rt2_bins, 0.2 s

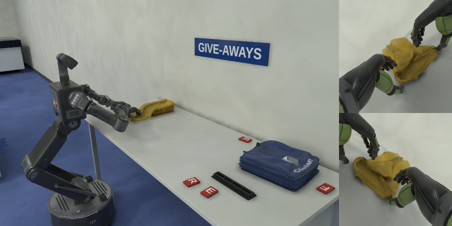R 505 -81 37, 43 16 -89, 83 30 46, 54, tips 14 13 124, 21 81 125, 4 82 125, -13 82 122, -27 84 109. L 495 67 37, 43 -15 -89, -85 26 -45, 64, tips 15 -7 124, 21 -86 125, 4 -86 125, -13 -87 122, -28 -89 109. Base. Camera -427 -2023 828, 52 79 -34, 83 -56 -3

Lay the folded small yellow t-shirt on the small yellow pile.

0 130 128 125 126 132 128 131 129 131 128 128 126 128 128 126 128 128 125 128 128 126 128 130 127 125 129 129 128 98 128 127 128 128 131 128 128 130 128 128 131 128 127 129 127 128 128 128
